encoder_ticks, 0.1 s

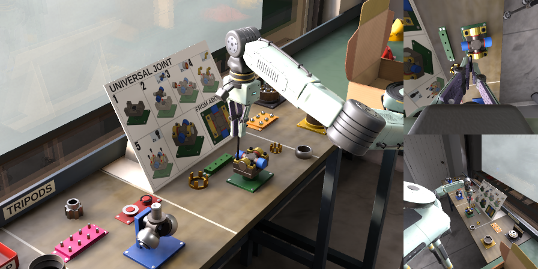R joints -68 111 70 105 -116 -102 81, 656 75 165, 0 0 -100, -82 58 0, 4. Torso joints 619. Base. Camera 497 1368 876, 17 -86 -49, -98 -20 0
1279,3313,2845,3242,728,883,2973,4,619,0,0,2048

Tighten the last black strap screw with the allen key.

1291,3279,2820,3243,751,850,3202,0,619,0,0,2048
